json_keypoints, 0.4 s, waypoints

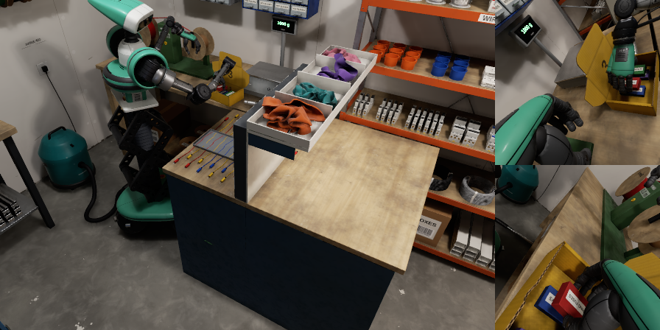R 521 8 928, 17 5 -98, -32 95 -1, 37, tips 15 19 125, 21 72 125, 5 72 126, -13 68 121, -28 68 109. L 437 217 1100, 7 -2 -100, -91 41 -7, 35, tips 15 -22 124, 21 -71 126, 4 -72 125, -12 -72 121, -27 -74 109. Base. Camera -411 -1876 1982, 40 66 -63, 86 -51 1
{"right": {"points": [499.8, 1.8, 1046.0, 529.8, -19.6, 928.3, 511.7, 34.7, 927.7], "thumb": [14.7, 19.5, 124.5], "index": [20.7, 71.8, 125.4], "middle": [4.6, 71.5, 125.6], "ring": [-13.1, 67.9, 121.4], "little": [-27.8, 68.4, 109.1]}, "left": {"points": [429.6, 219.7, 1219.5, 412.6, 227.8, 1097.9, 462.3, 205.7, 1101.7], "thumb": [14.9, -22.0, 124.0], "index": [20.7, -71.4, 125.7], "middle": [4.0, -71.5, 125.1], "ring": [-12.4, -72.4, 121.4], "little": [-27.5, -73.8, 109.2]}, "base": [0.0, 0.0, 0.000]}

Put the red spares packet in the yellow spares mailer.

{"right": {"points": [500.5, 1.6, 1026.4, 528.6, -12.7, 908.7, 515.3, 27.4, 908.3], "thumb": [15.5, 31.5, 122.5], "index": [20.3, 64.0, 123.8], "middle": [4.8, 67.6, 124.6], "ring": [-12.4, 67.3, 121.1], "little": [-27.7, 68.9, 109.0]}, "left": {"points": [429.3, 219.8, 1219.7, 412.3, 228.0, 1098.1, 462.3, 205.7, 1101.9], "thumb": [14.7, -22.0, 124.0], "middle": [4.1, -70.7, 125.1], "ring": [-12.4, -71.6, 122.0], "little": [-27.8, -73.2, 109.1]}, "base": [-0.2, -0.1, 0.000]}
